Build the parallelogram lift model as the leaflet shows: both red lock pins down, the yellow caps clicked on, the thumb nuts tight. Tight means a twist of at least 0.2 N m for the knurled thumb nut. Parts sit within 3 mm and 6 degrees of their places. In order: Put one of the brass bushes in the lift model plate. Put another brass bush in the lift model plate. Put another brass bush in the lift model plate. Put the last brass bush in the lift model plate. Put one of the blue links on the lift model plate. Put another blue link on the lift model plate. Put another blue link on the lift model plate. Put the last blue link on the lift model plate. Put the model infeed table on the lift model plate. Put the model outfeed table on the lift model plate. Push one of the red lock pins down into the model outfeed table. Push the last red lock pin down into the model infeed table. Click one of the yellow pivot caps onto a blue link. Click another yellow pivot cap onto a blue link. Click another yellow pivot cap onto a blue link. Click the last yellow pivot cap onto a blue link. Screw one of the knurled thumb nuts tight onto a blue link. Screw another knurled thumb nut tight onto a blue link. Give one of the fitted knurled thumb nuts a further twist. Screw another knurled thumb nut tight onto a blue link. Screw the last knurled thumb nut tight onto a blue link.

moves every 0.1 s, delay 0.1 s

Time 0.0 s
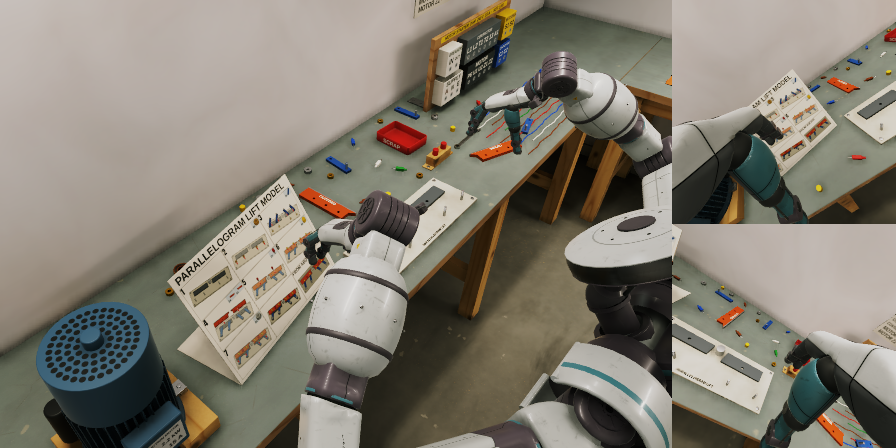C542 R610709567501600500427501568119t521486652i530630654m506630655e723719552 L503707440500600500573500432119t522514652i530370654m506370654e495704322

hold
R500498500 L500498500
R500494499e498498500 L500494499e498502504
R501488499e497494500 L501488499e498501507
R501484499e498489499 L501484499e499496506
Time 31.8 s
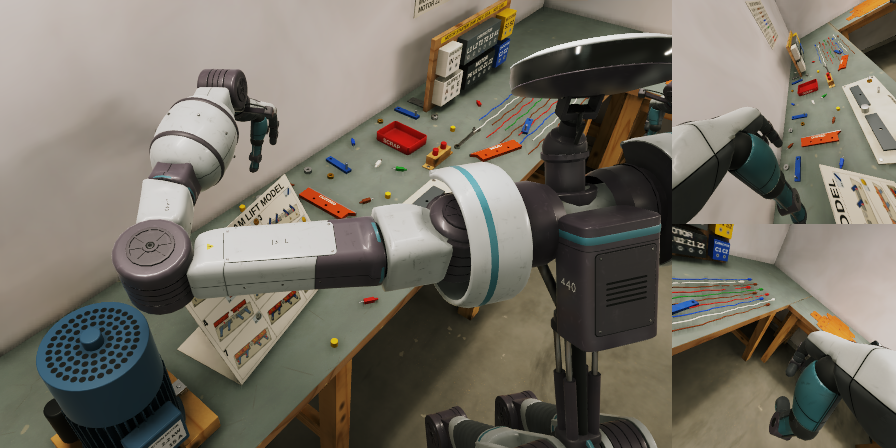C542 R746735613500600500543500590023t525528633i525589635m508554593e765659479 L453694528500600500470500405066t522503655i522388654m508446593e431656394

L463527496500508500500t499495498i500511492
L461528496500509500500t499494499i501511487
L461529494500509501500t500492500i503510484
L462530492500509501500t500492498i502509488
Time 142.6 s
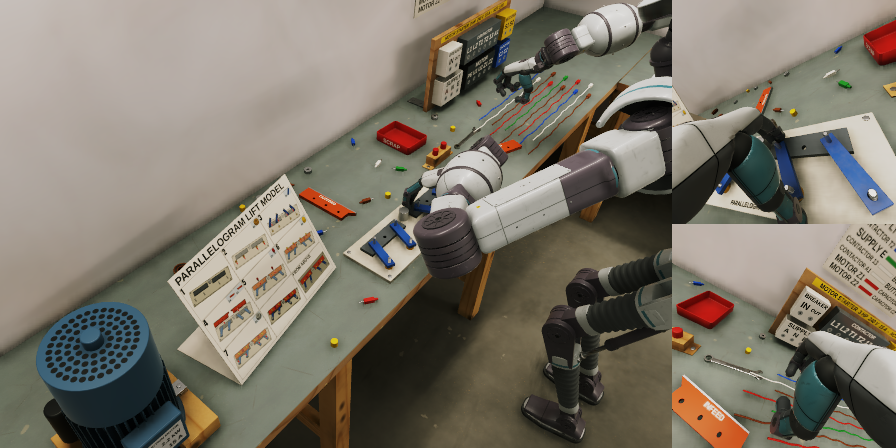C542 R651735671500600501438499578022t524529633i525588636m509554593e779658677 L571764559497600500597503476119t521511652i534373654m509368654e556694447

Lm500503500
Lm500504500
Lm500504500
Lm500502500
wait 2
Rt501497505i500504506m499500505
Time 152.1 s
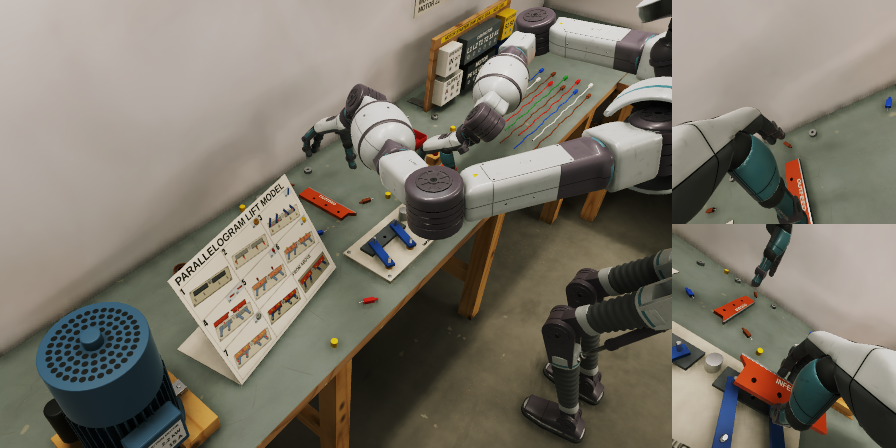C542 R571750578500600500424500565044t522525653i533590655m509589654e654672658 L496735582499600500587501451119t521513652i534372654m509371655e549675457

R491504491
R497504497
R499503499
hold
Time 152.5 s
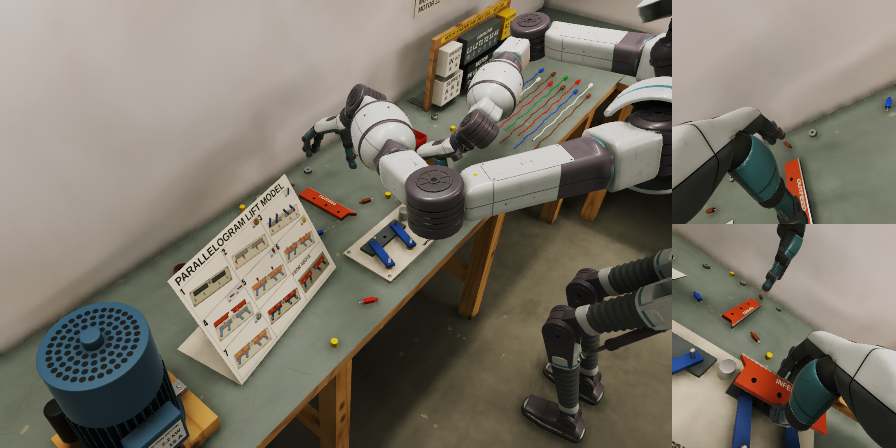C542 R568752574500600500424500565044t521525653i533590655m509589654e648674653 L496735582499600500587501451119t521513652i534372654m509371655e549675457

hold
hold
hold
R501503500500500499500
R501506500
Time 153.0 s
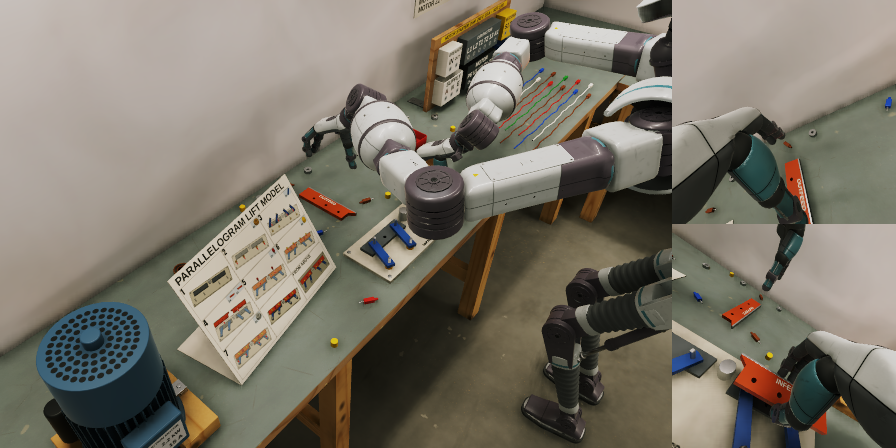C542 R568752574499600500424500565044t521525653i533590655m509589654e649674653 L496735582499600500587501451119t521513652i534372654m509371655e549675457

R500506500
R500505500
R500506500
R500508500
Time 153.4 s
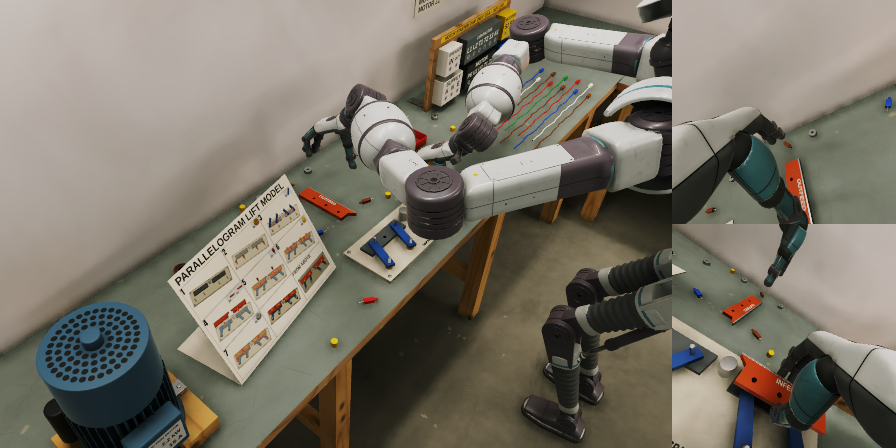C542 R568755574500600500424500565044t521525653i533590655m509589654e648675653 L496735582499600500587501451119t521513652i534372654m509371655e549675457

R500510500
R500511500
R500508500
R500505500t501516497i500493499m499492498
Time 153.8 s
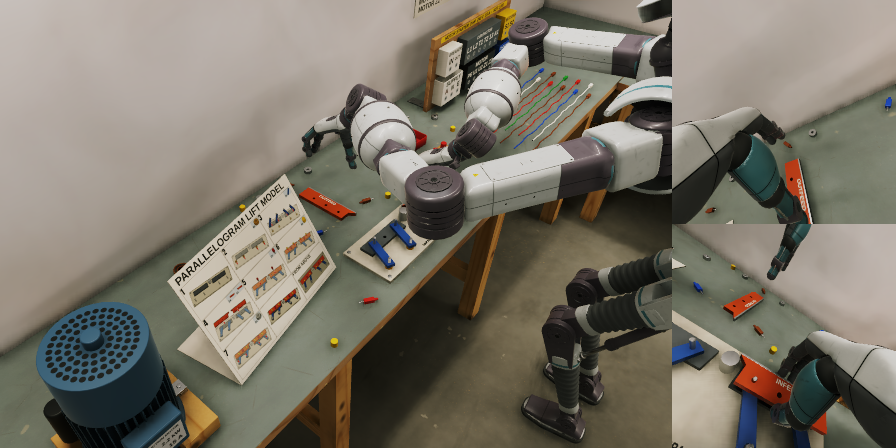C542 R568760574500600500424500565044t521525653i533590655m509589654e648678652 L496735582499600500587501451119t521513652i534372654m509371655e549675457

R501503500t500505499i500498499m500497499
R501501500t500499500i500501500m500501500
hold
Ri500501500m500501500
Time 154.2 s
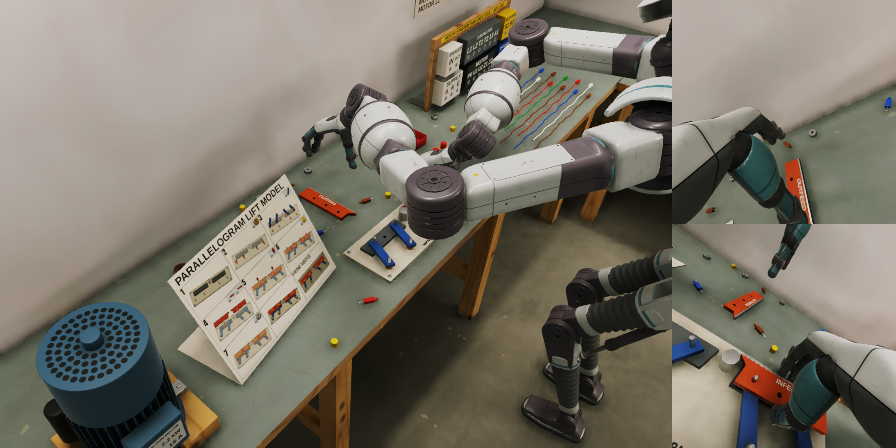C542 R568761574500600500424500565048t521522653i534591655m509591654e648678652 L496735582499600500587501451119t521513652i534372654m509371655e549675457

Rt500499500i500501500m500501500
Rt500497500i500503500m500503500
Rt500494500i500507500m500507500
Rm500507500
Rt500497500
hold
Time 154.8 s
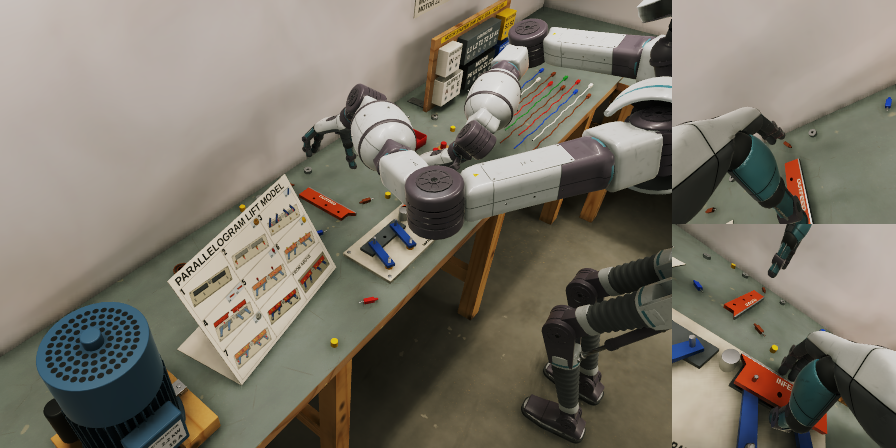C542 R568761574500600500424500565059t521518653i534597655m509597654e648679652 L496735582499600500587501451119t521513652i534372654m509371655e549675457

hold
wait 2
R500491500t500499500i500502500m500501500 L500502498500505500500t500493501i500503500m500503500
R500482501 L499505497500511500500t500490501i500507500m500507500
R503477504 L498509494500519500500t500488501i500509500m500510500
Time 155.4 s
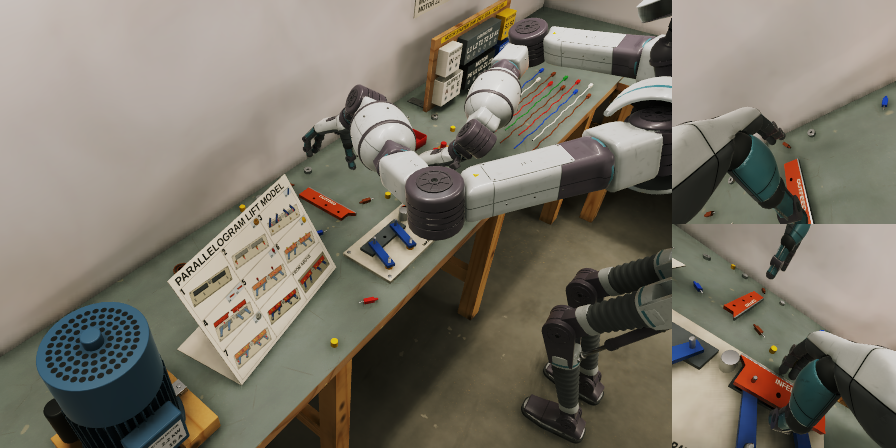C542 R568759574500600500424500565062t521517653i534599655m509600654e648678653 L496736582499600500584501446114t522509653i534376655m509372655e549675456

R507479508t500499500 L497511492500525499500t500489500i500507499m500511500
R516483519500501500500 L497513490500530499500t500489500i500507499m500511500e503498488
R524487528500502500500 L497514491500532500500t500489500i500508500m500511500e502495491
R530490537500503500500 L496515492501532500500t500489500i500510500m500511500e501499496
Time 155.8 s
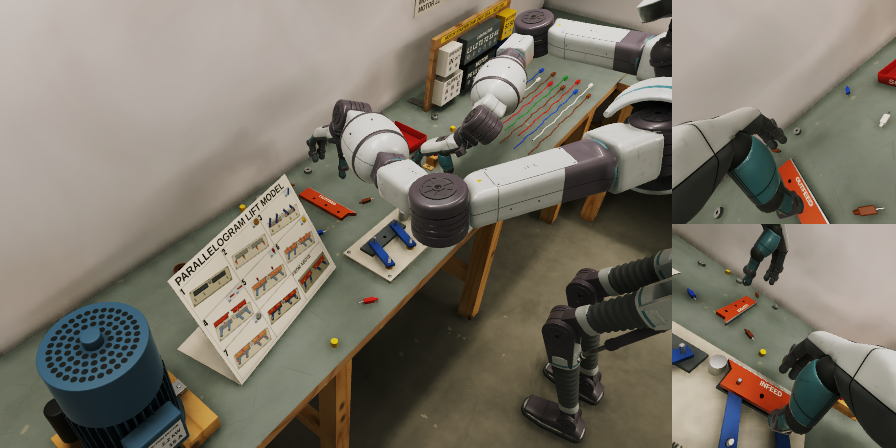C542 R572751580500600500424500565064t521516653i534600655m509600654e652673657 L495741578500600499559500419088t522495653i534386655m509386655e550675451

R533492540500503499500 L496514493501531500500t500496500i500510500m500511500e500506502
R535493542500503499500 L497515492500532499500t500497500i500504500m500505500e500510506
R535493542500503499500 L497515492500532499500t500498500i500504500m500504500e499513512
R536493544500503500500 L497516492500533499500t500499500i500501500m500501500e498515518
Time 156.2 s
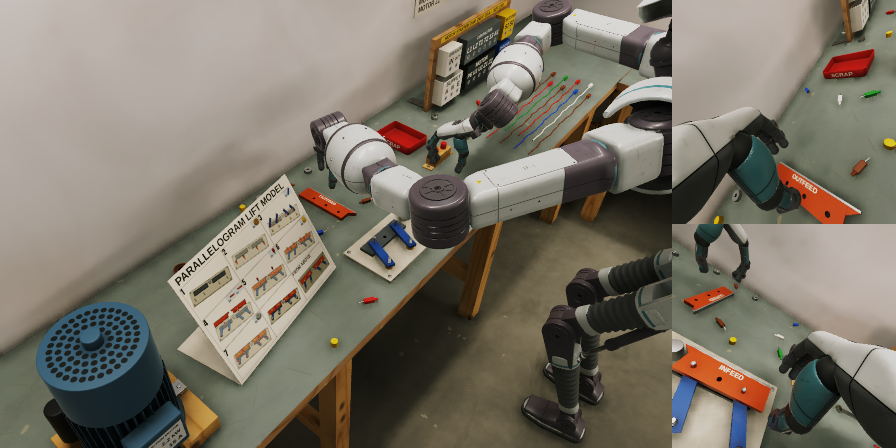C542 R586747596500600500427500568064t521516653i534600655m509600654e669669669 L494747575499600500517500401071t522488653i534396655m509397655e550677452

R538493546500503500500 L498517493500535499500t500496500i500503500m500503500e496516526
R540493547500503499500 L498518494500536500500t500499500i500501500m500501500e495516532
R540493548501503499500 L498518496500535500500t500498500i500501500m500502500e495514537
R540492548501503499500 L498517496499533500500t500501500i500501500m500499500
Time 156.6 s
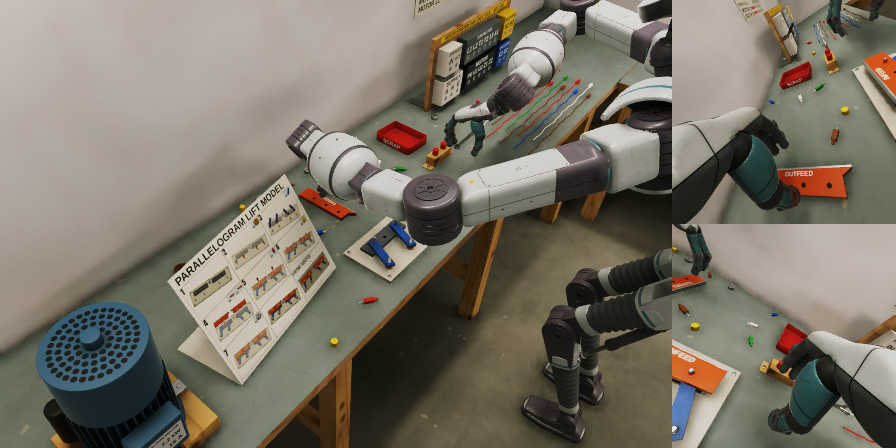C542 R603744615500600500430499571064t521516653i534600655m509600654e692665681 L493754572499600501467500405066t522485653i534398655m509399655e549683461

R540493547500503499500 L499514497499528499500m500499500
R540492547500503500500 L500512498498520499500m500499500
R540492548500504500500e572491505 L501512499498511500500
R540492547500504500500e573491501 L501510500
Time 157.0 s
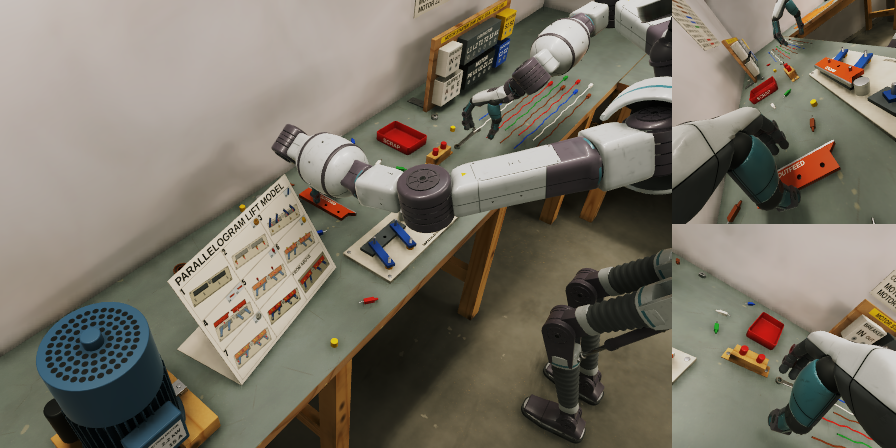C542 R617741633500600501433499574064t521516653i534600655m509600654e722661687 L492759571500600501438501421067t522485653i534399655m509398655e548687475

R540492547500503500500e572493495 L500507499499501500500
R540493547500503499500e570496491 L500505500
R539492547500503499500e567497487 L500502500
R536493544501502500500e563498485
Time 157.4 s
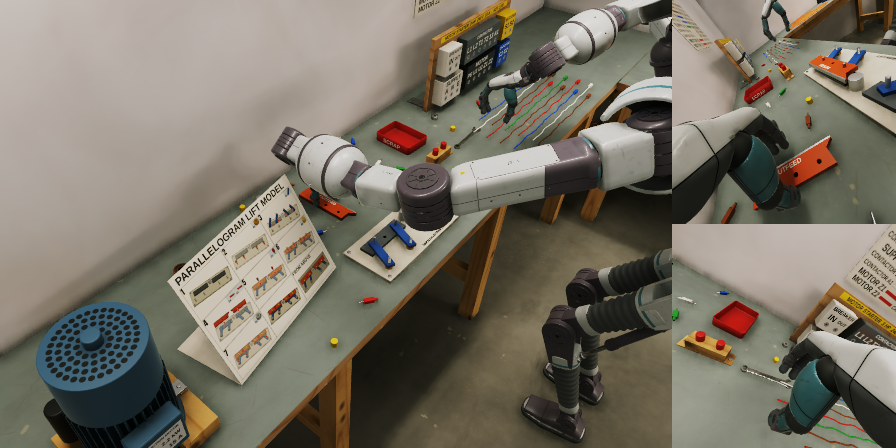C542 R637738655501600501437500577064t521516653i534600655m509600654e752658685 L492762571500600500435500424067t522486653i534399655m509398655e548689477

R531494537
R524496528500501500500
R515496519
R509499512
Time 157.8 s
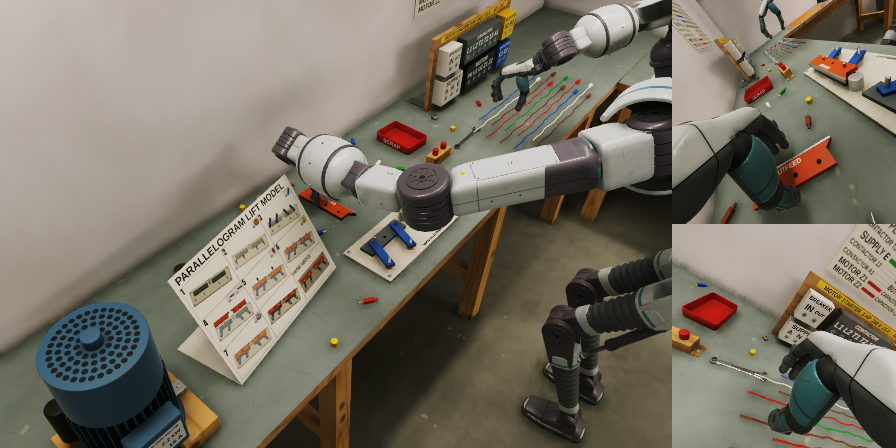C542 R649735670500600501438499578064t521516653i534600655m509600654e775658679 L492762571500600500435500424067t522486653i534399655m509398655e548689477

hold
hold
hold
R500500500 L500507500
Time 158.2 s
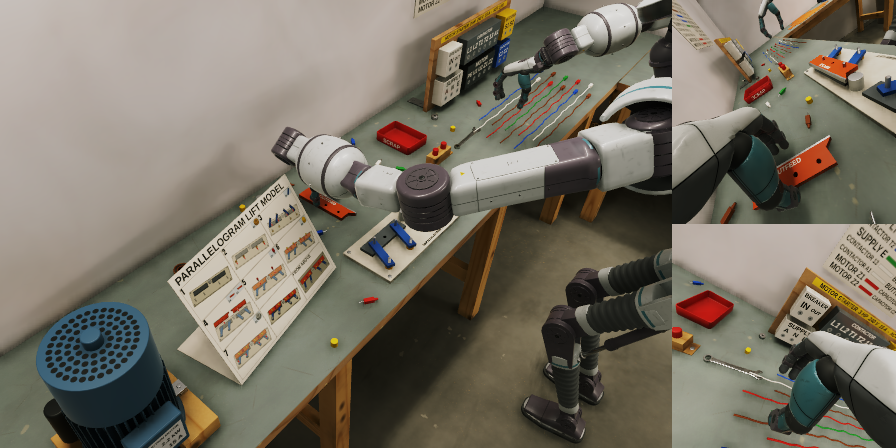C542 R651735672501600501438499579064t521516653i534600655m509600654e778659677 L492762571500600500435500424067t522486653i534399655m509398655e548689477

L500514500
L500517500
L499513500e501502503
L500509500
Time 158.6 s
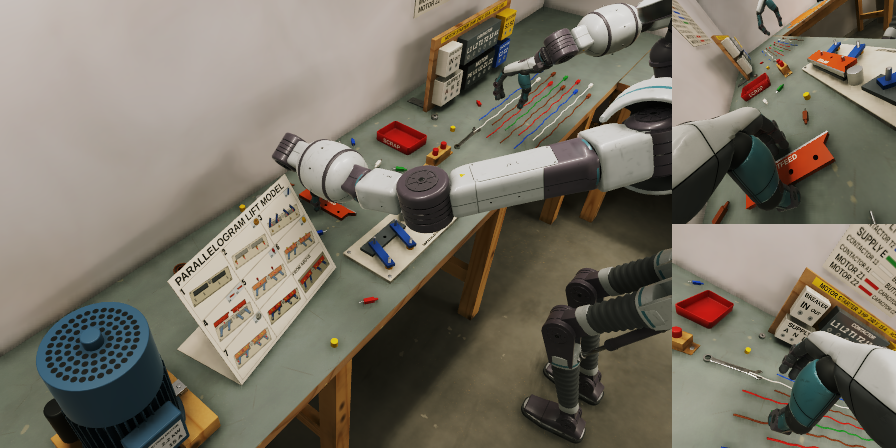C542 R651735672501600501438499579064t521516653i534600655m509600654e778659677 L492768571500600500435500424067t522486653i534399655m509398655e549691479

L500506500
hold
hold
Lt500498500i500502500m500502500
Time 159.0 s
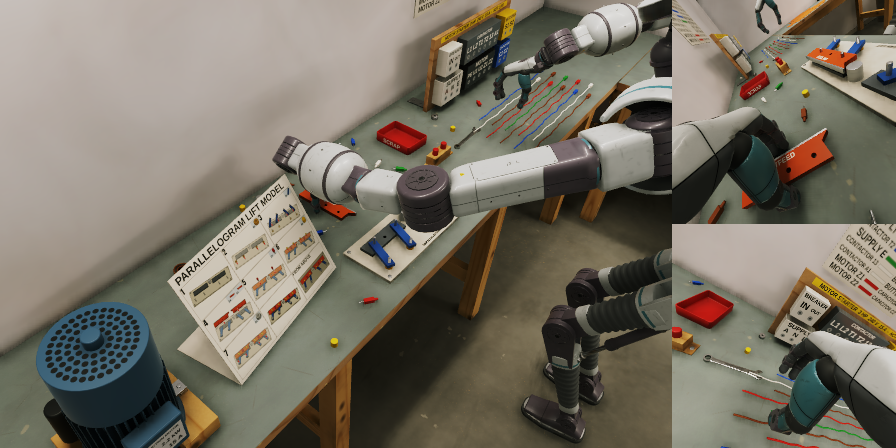C542 R651735672501600501438499579064t521516653i534600655m509600654e778659677 L492769571500600500435500424067t522486653i534399655m509399654e549691479

Lt500495500i500505500m500505500
hold
Li500505500m500505500
Lt500496500i500505500m500505500
Lt500496500i500505500m500505500
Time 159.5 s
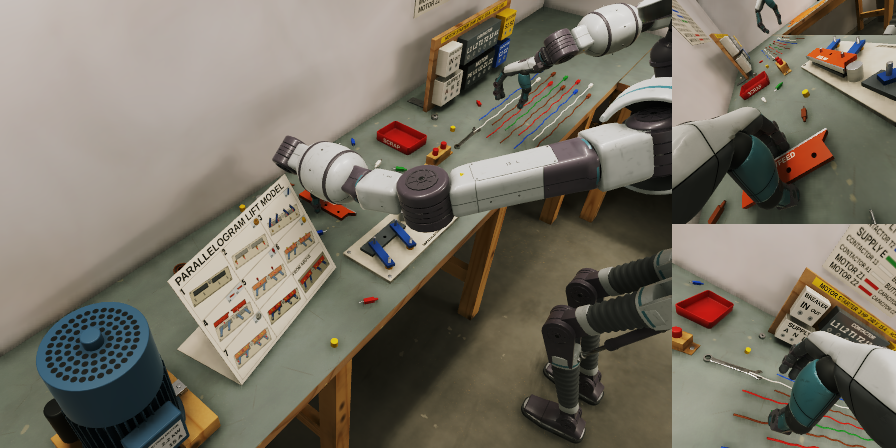C542 R651735672501600501438499579064t521516653i534600655m509600654e778659677 L492769571500600500435500424059t522483653i534403655m509404654e549691479

Lt500496500i500506500m500505500
Lt500495500i500506500m500505500
Lt500495500i500506500m501500500
Lt500495500i500506500m500499500
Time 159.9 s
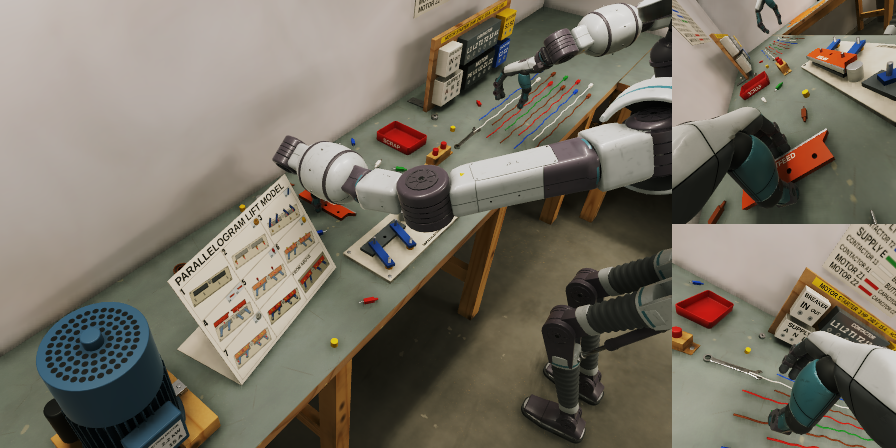C542 R651735672501600501438499579064t521516653i534600655m509600654e778659677 L492769571500600500435500424052t522480654i534408655m509409655e549691479

Lt500495500i500506500
Lt500496499i500503499m500503499
Lt500488498i499507498m500507498
Lt501480496i499510497m500510497
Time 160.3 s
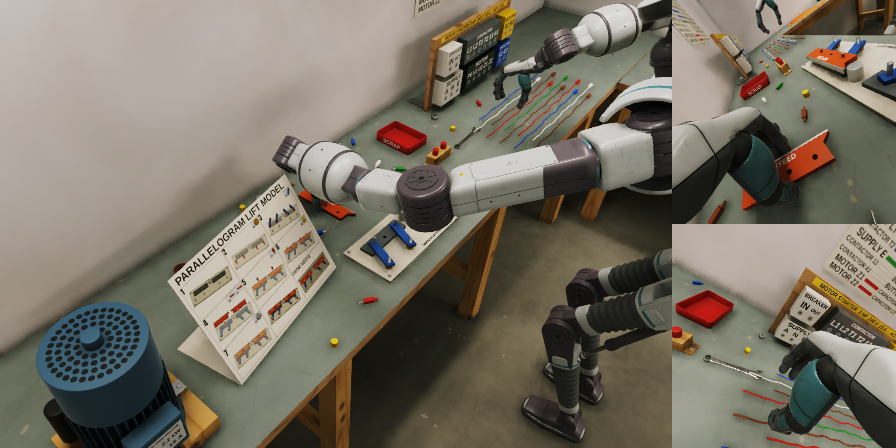C542 R651735672501600501438499579064t521516653i534600655m509600654e778659677 L492769571500600500435500424047t522478653i534411655m509409654e549691479

Lt502478496i499511498m499509498
Lt502477496i499512498m499509498
L500502500
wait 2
L500495500500498500500
L500486499500494500500
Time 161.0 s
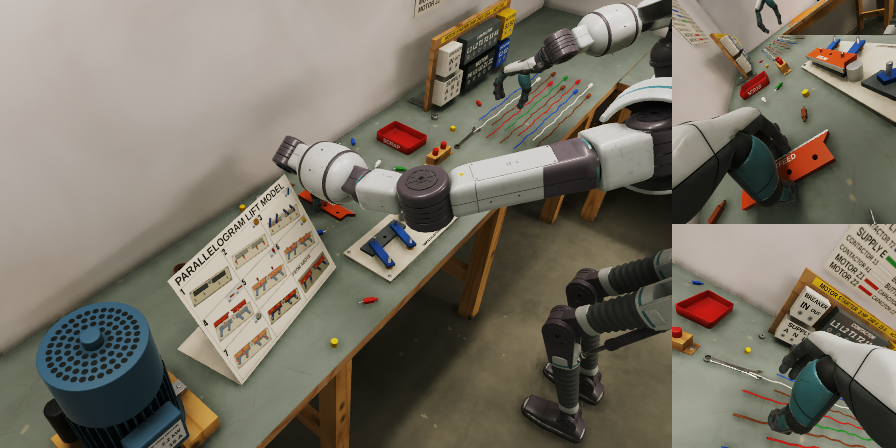C542 R651735672501600501438499579064t521516653i534600655m509600654e778659677 L492769571500600500435500424044t521477653i534412655m509412654e549691479

L502475496500486500500
L507468492501477500500
L516465484501470500500e507480434
L523468477501467500500e513476425
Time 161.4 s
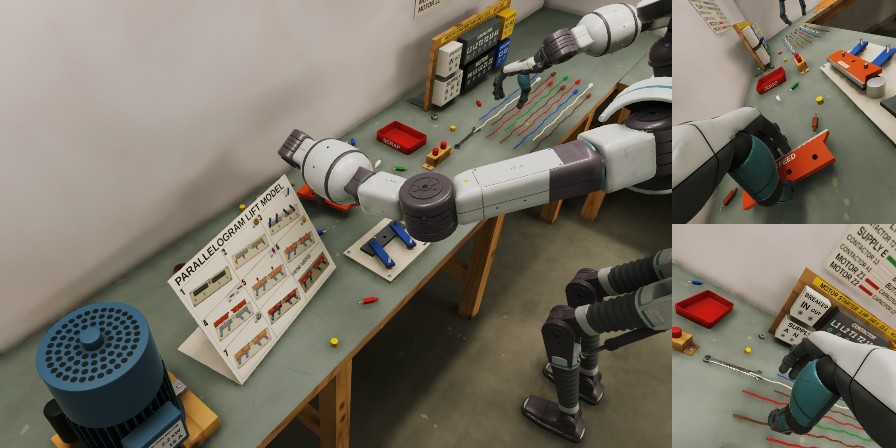C542 R651735672501600501438499579064t521516653i534600655m509600654e778659677 L494760569500600499456499410044t521477653i534412655m509411654e549688468

L528476471501465500500e518475424
L532485469501465499500e522477430
L532491469501467499500e524479438
L530495471501469499500e523481449
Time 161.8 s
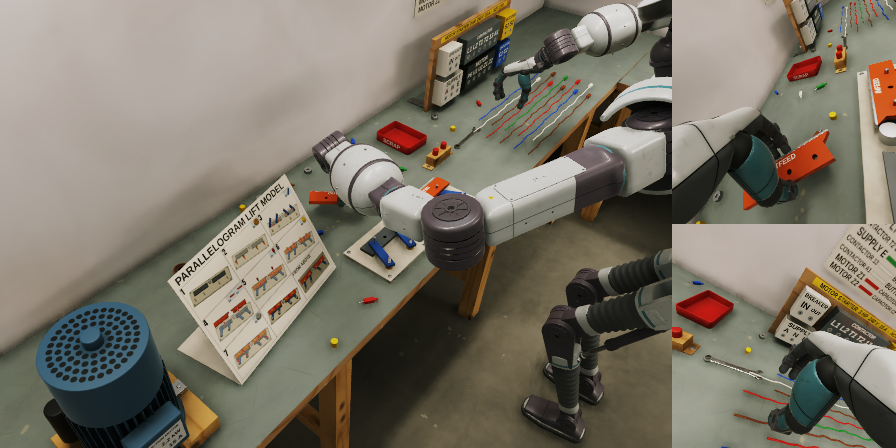C542 R651735672500600501438499579064t521516653i534600655m509600654e778658677 L505751557500600499504499400044t521477653i534412655m509411654e555678438

L529499472501471499500
L528498474501472499500
L528500473500472499500e522497467
L528500472500470499500e522501470
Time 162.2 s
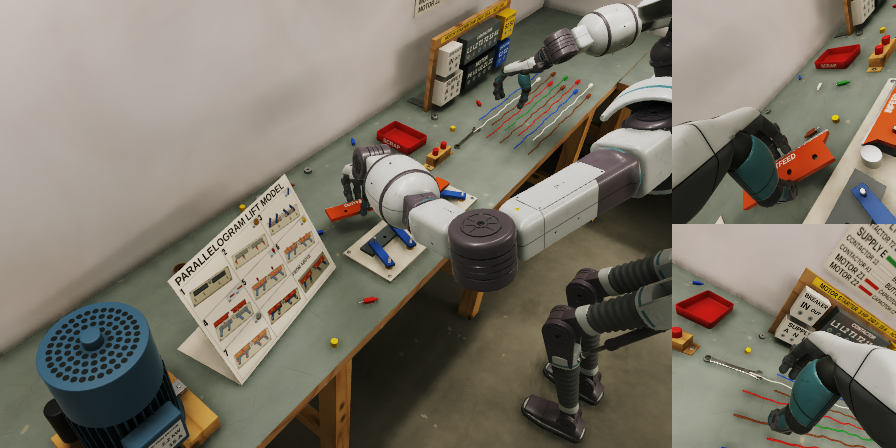C542 R651735672501600501438499579064t521516653i534600655m509600654e778658677 L517750546501600500544500410044t521477653i534412655m509411654e565672419

L528501471499470499500
L526500474500476500500
L522501479500485500500
L515503485499493500500
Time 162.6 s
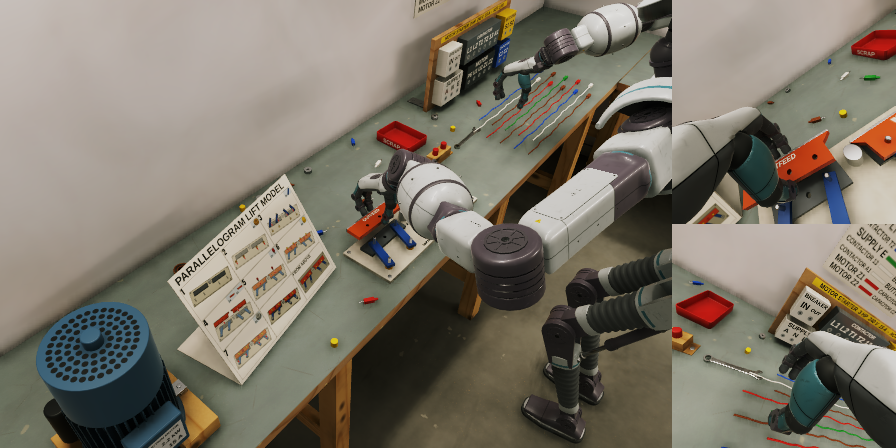C542 R651735672501600501438499579064t521516653i534600655m509600654e778658677 L528751535501600501574500433044t521477653i534412655m509411654e573670408

L508505491
L503505496
L501504499
hold
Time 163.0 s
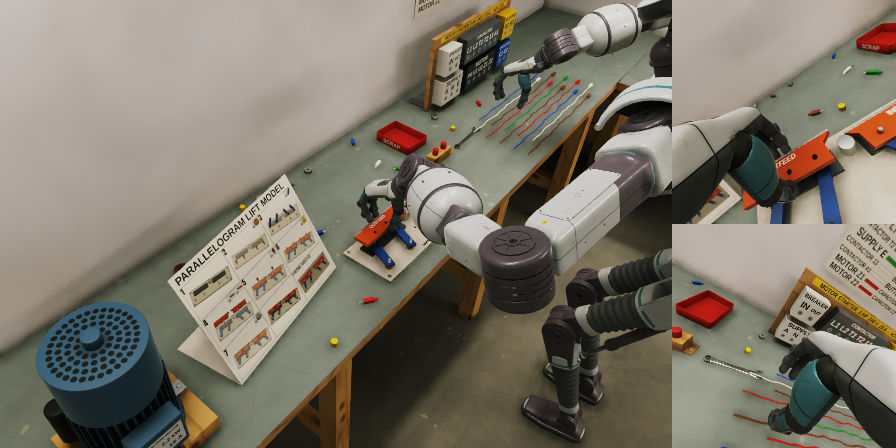C542 R651735672501600501438499579064t521516653i534600655m509600654e778658677 L531753531501600500577499436044t521477653i534412655m509411654e575669405

hold
hold
L500502501499499501500
L500505501498499502500
R500500500 L501506501
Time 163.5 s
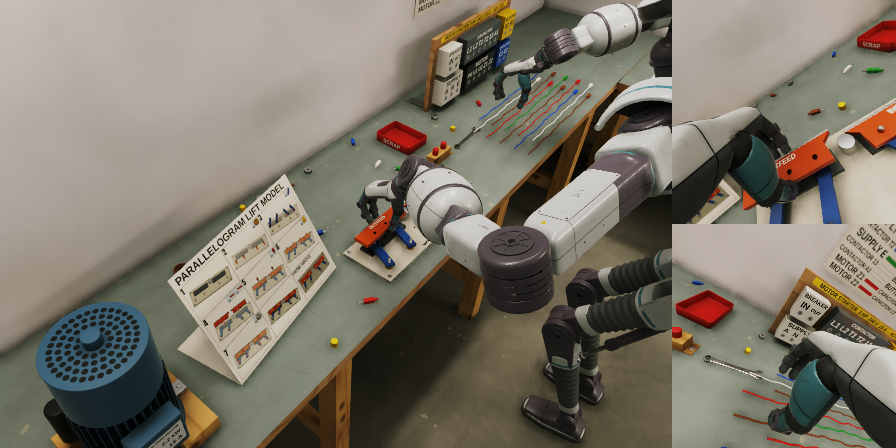C542 R651735672501600501438499579064t521516653i534600655m509600654e778658677 L531753531500600499577499436044t521477653i534412655m509411654e575669405

L501505500
L501506500
L500508500
L500510500
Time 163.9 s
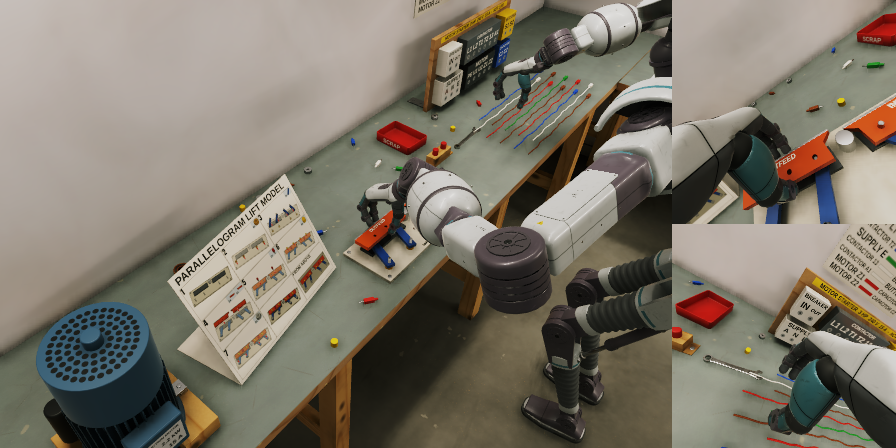C542 R651735672501600501438499579064t521516653i534600655m509600654e778658677 L531757531499600498577499436044t521477653i534412655m509411654e574670406

L500511500
L500508500
L500505500t502483497i498509498m500507498
L500502500t501494499i499503499m500502499
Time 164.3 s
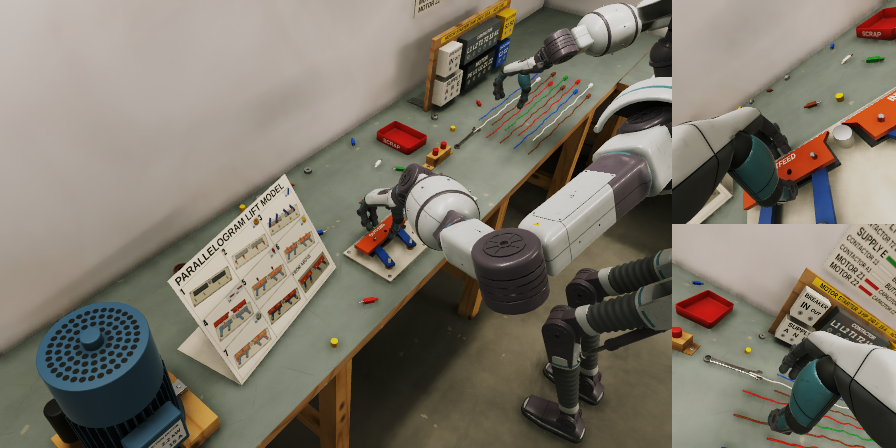C542 R651735672501600501438499579064t521516653i534600655m509600654e778658677 L531761531499600498577499436044t521477653i534412655m509411654e574672407

Lt500501500i500499500m500499500
hold
Lt500501500i501499500m500499500
Li500499500m500499500
Lt500502500i500497500m500497500
Lt500506500i500492500m500494500
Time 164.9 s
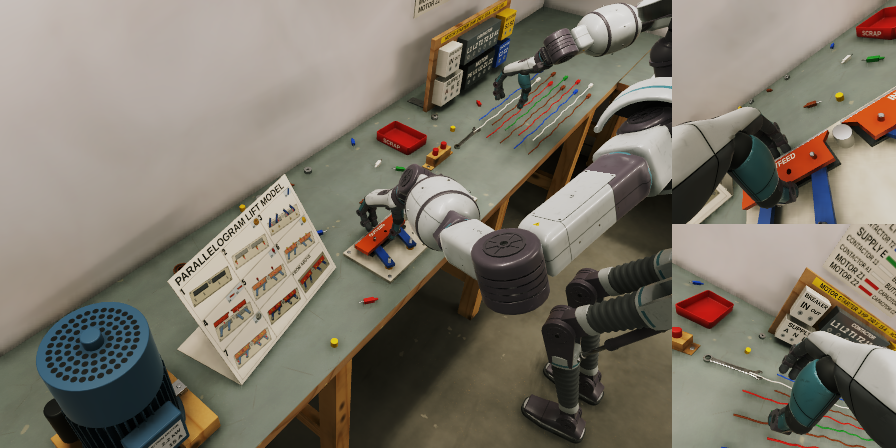C542 R651735672501600501438499579064t521516653i534600655m509600654e778658677 L531761531499600498577499436049t521479653i534410655m509409654e574672407

Lt500507500i500492500m500493500
Lt500503500
Lm500497500
Lt500498500
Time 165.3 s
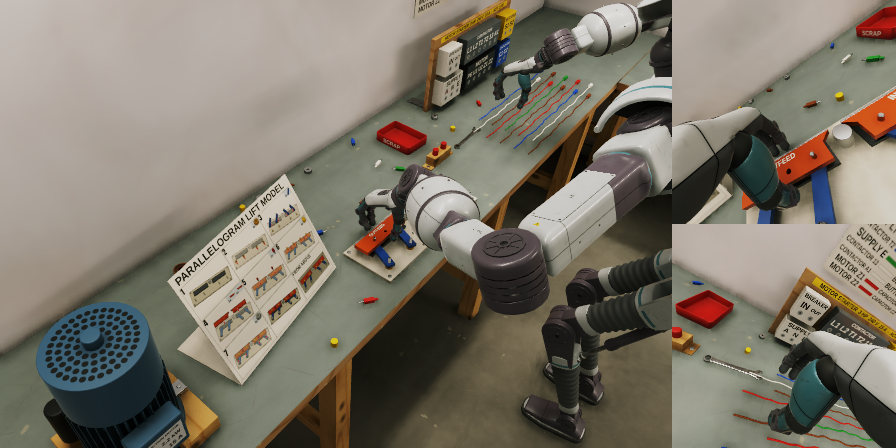C542 R651735672501600501438499579064t521516653i534600655m509600654e778658677 L531761531499600498577499436062t521484653i534402655m509402654e574672407

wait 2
R492502495500499500500t500504500i500497500m500497500 L500492500t500501500i500498500m500498500
R483504489500498500500t500507500i500493500m500493500 L500483500
R471507482500497500500t500510500i500490500m500490500 L497476498500499500500
R461509476500497500500t500511500i500489500m500489500 L494474495500497500500
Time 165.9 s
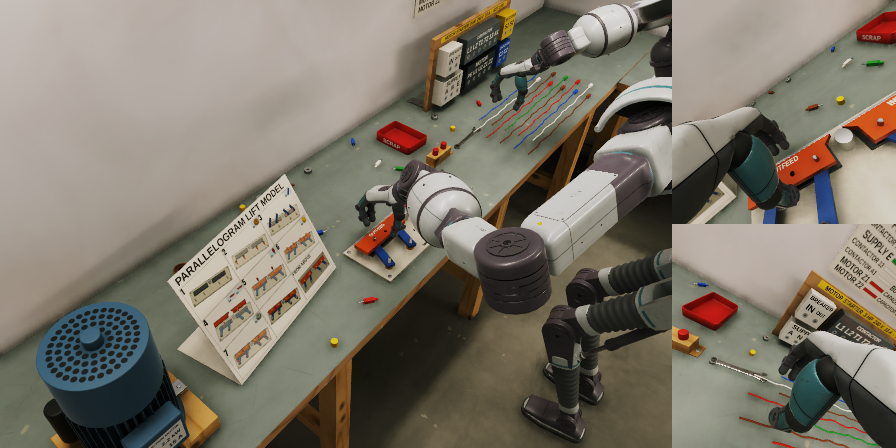C542 R646736669501600501437499577055t521520653i534596655m509595654e774658679 L531757531499600498577500436063t521484653i534400655m509400654e574671406

R452510470500496500500t500499500i500499500m500499500e435499517 L486472488500494500500
R448511467500495500500t500505499i500497499m500498499e428498514 L478470480500492500500
R447511466501495500500t500499500i500498500m500498500 L470467473501490500500
R447512466501495500500t500504500i500496500m500495500 L467465470501488500500
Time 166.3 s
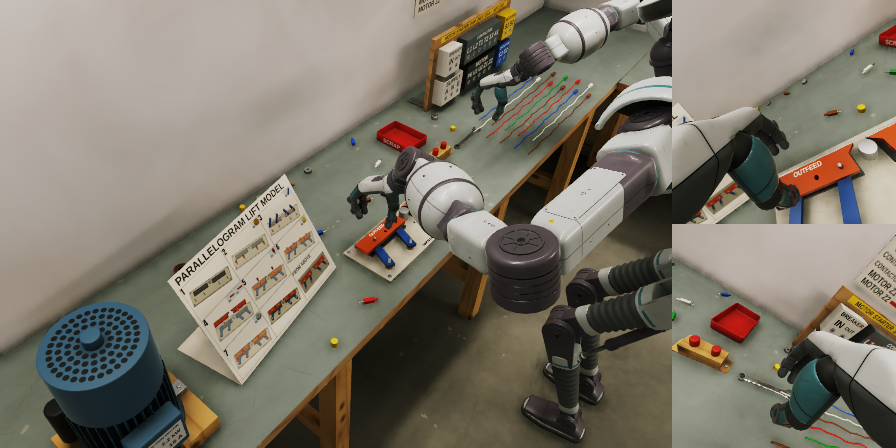C542 R626741657501600501432500573043t521526653i534589654m509590654e749658686 L524745525499600498583500444064t521484653i534400655m509399654e577666403

R447512466500495500500t500504500i500497500 L465464468500487500500
R447512467500495501500t500501500i499500500m499500500e432508496 L465464468500488500500
R447513467500495501500t501509498i499496499m499496499e435507493 L464465468500488500500
R449512467500495501500t500501500i500500501m500499500e439507490 L464465467500488500500
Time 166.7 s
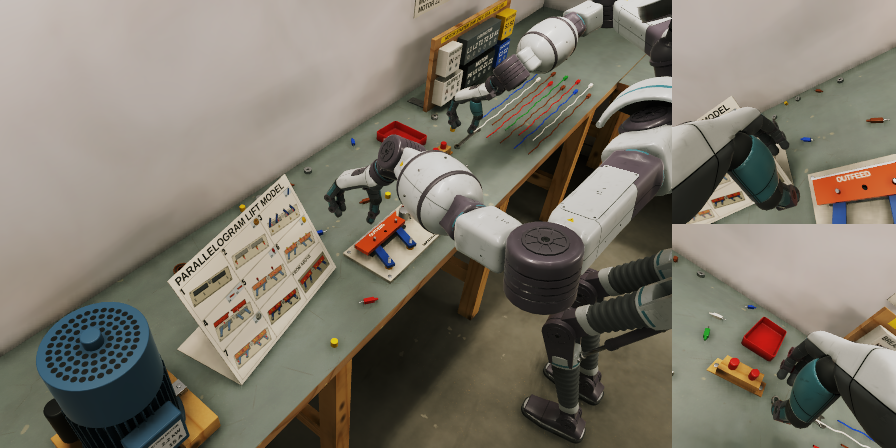C542 R603746642501600502427499569036t521529653i533586654m509586654e720661687 L510730512499600499591500459064t521484653i534400655m509399654e582660398

R456510471t500501500i501500500e448507489 L464465467500488500500
R464508477500498501500t500507499i500497499m500496499 L465465467500488500500
R475505485t499500500i500499500m500499500 L465464468500487500500
R485504491t500498501m500501501 L465464469500487501500
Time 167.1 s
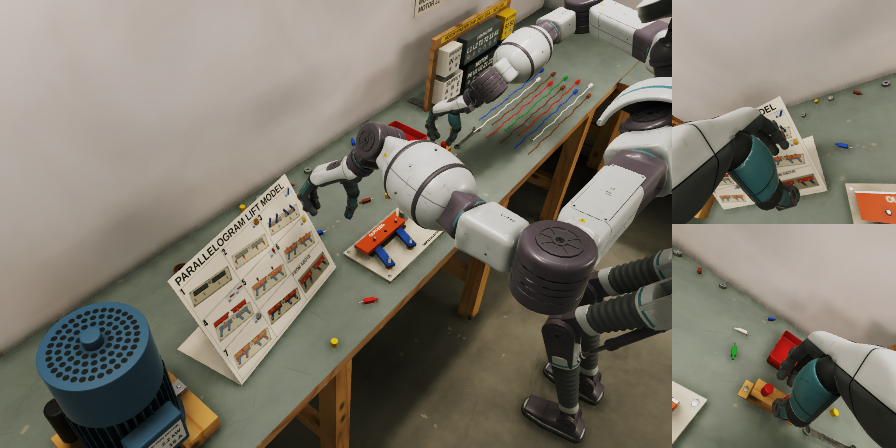C542 R586750631501600501424500565027t522535652i533584654m509582654e697664682 L495715498500600499597499476064t521484653i534400655m509399654e584658396

R493502495m500503501 L465464469500488501500
R497502498 L465465468500488501500
R498501499 L465466469500489500500
L467468470499490500500
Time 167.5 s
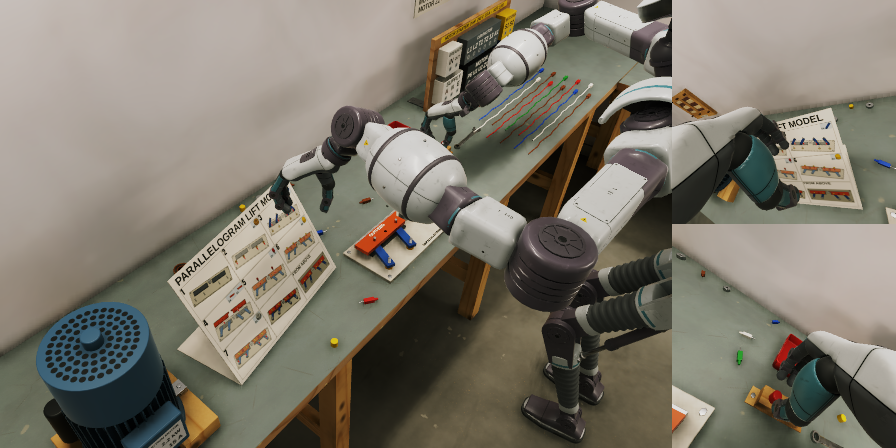C542 R583751629500600501424499565033t522531654i534585655m509585654e692665681 L480700485500600500600500494064t521484653i534400655m509399654e583657396

R500500500 L472473475499494501500
L477478480499497501500
L484485486
L490491492
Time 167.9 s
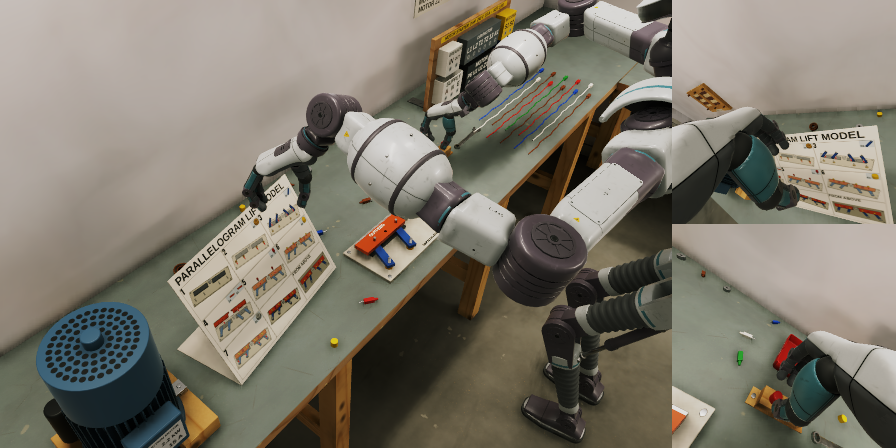C542 R583751629500600501424499565033t522531654i534585655m509585654e691666681 L469689475501600500600499501064t521484653i534400655m509399654e580658399

L495496496
hold
hold
hold
R501507501
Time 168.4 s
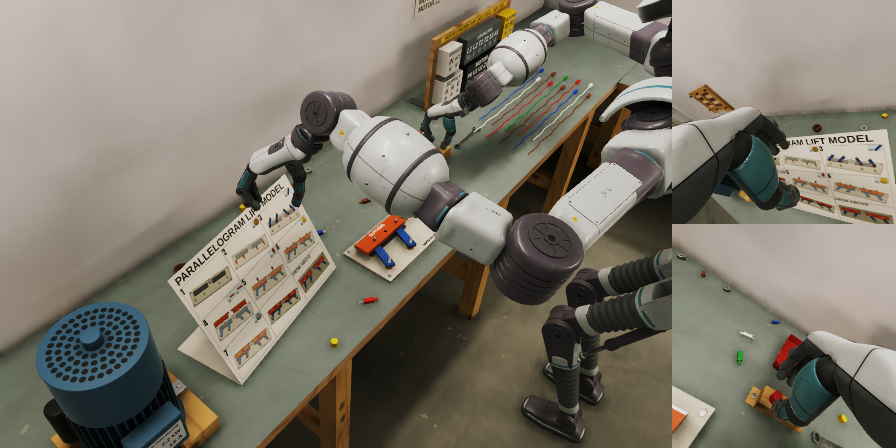C542 R583751629500600501424499565033t522531654i534585655m509585654e692666681 L467688474500600499600500501064t521484653i534400655m509399654e579658400

R501515502
R501518502
R500514501
R500510501
